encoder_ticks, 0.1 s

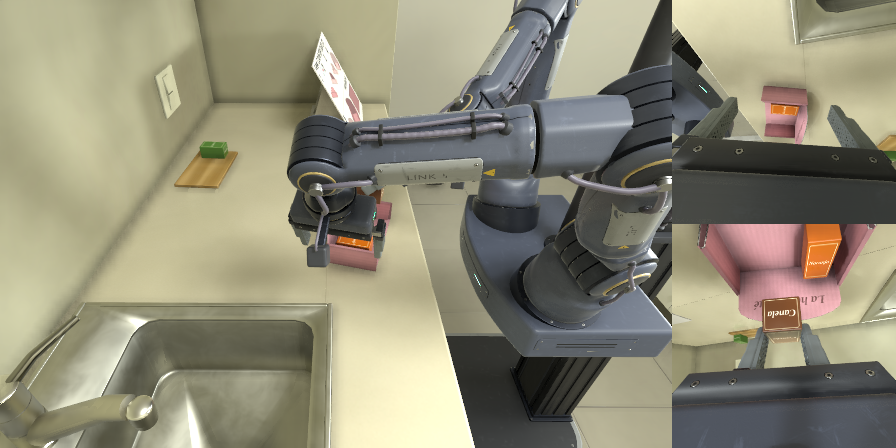R joints -79 29 -30 113 -59 51 103, 422 3 146, 71 -20 -67, 27 96 0, 38. L joints 16 26 22 78 -5 83 -98, 484 198 150, -11 -41 -91, 97 -26 0, 110. Torso joints 484. Base. Camera 489 679 555, 0 -80 -61, -100 -1 0
1153,2378,1712,3339,1380,2625,3219,38,2229,2348,2301,2939,1990,2993,929,110,484,0,0,2048

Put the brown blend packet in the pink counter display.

1157,2437,1704,3375,1344,2563,3304,28,2229,2347,2301,2939,1990,2992,929,110,485,0,0,2048
